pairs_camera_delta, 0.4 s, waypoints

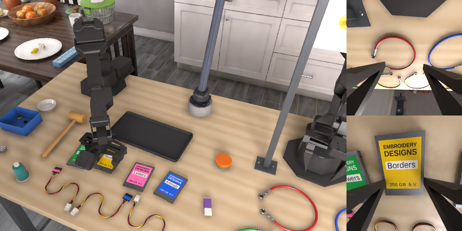R -226 161 946, -7 72 69, 92 31 -23, 65. L 412 160 787, -19 90 40, 87 34 -34, 66. Camera 1561, 0 -75 -66

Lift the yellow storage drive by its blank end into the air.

R: position x=-4 y=-7 z=-3 rotation rx=-4.4 ry=+5.9 rz=-8.7 grip=-1 | L: position x=+0 y=+0 z=+0 rotation rx=-0.1 ry=+0.1 rz=-0.1
